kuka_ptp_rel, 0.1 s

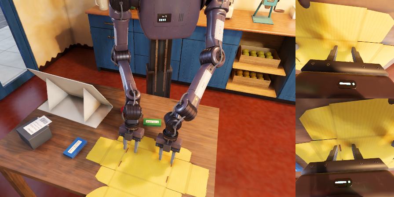R joints -7 4 -9 85 13 -65 25, 443 -230 17, 22 -11 -97, 45 89 0, 45. L joints 41 -7 -64 35 -36 -42 64, 523 -66 17, 22 -11 -97, 45 89 0, 45. Torso joints 893. Base. Camera 1071 -226 844, -77 10 -63, 12 99 1

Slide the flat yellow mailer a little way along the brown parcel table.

R: PTP_REL {A1 -0.48, A2 0.23, A3 -0.52, A4 0.58, A5 -0.58, A6 0.03, A7 -0.59}
L: PTP_REL {A1 -1.70, A2 2.73, A3 0.08, A4 5.16, A5 -0.38, A6 -2.16, A7 2.56}
L: GRIP(45.0)
SET_base({forward 0.0, left 0.0, turn_left -0.06})
